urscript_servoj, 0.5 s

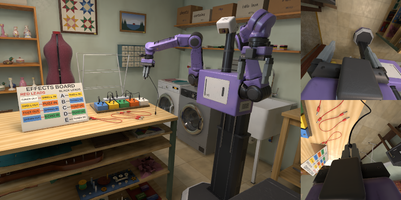R joints 166 -14 -50 109 64 -87 114, 408 -428 1200, 26 15 -95, -52 85 0, 11. L joints 170 -20 -47 93 59 -115 -7, 383 394 1304, 0 0 -100, 0 -100 0, 94. Torso joints 776. Base. Camera 1129 865 1413, -49 -83 -26, -86 50 3
servoj([2.8989, -0.2522, -0.8800, 1.9044, 1.1227, -1.5265, 1.9919]) # right
rq_move(226) # right
servoj([2.9621, -0.3482, -0.8141, 1.6313, 1.0338, -2.0055, -0.1167]) # left
rq_move(0) # left
set_torso([0.776])
set_base([0.000, 0.000, 0.0000])

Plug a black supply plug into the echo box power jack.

servoj([2.7397, -0.1203, -0.8694, 1.7218, 1.0870, -1.5015, 1.9629]) # right
rq_move(254) # right
servoj([2.9610, -0.3487, -0.8128, 1.6299, 1.0348, -2.0062, -0.1145]) # left
set_base([0.000, 0.000, 0.0001])
